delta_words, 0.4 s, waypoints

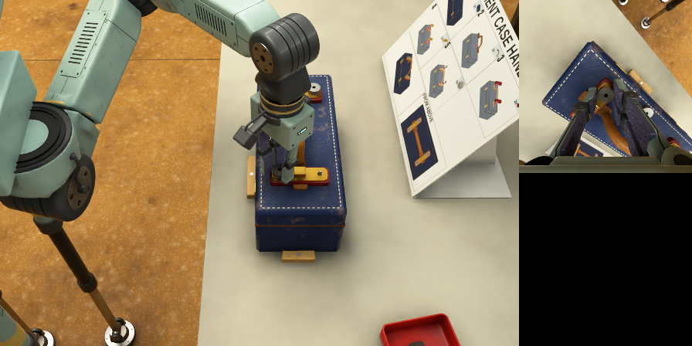R 25 676 548, 0 100 0, -67 0 74, 24. Base. Camera 1639, -1 78 62, 100 1 0

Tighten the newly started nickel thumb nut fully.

R left 1 up 1 cw 38 close 14 B500500500
